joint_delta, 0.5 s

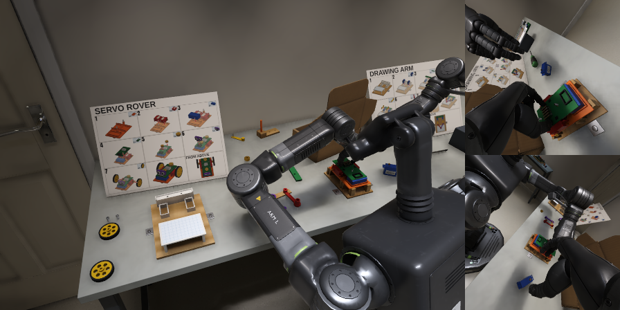R joints 46 147 -20 116 -1 77 98, 320 -321 156, -1 1 -100, 27 96 1, 70, tips 15 4 124, 24 89 125, 6 89 125, -10 40 66, -22 40 59. L joints 115 0 -68 98 87 -72 -11, 417 -190 72, 29 -8 -95, 26 97 0, 19, tips 14 -23 124, 16 -69 125, 6 -45 63, -10 -43 56, -22 -42 51. Torso joints 84. Base. Camera -54 537 667, 70 -42 -57, -54 -84 -4

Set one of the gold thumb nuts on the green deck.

Rt500500500i500500500m500499500r500500500l500500499 L523495523490521480503502t501502500i500498500m500501506r500501503l500501503 B500500500
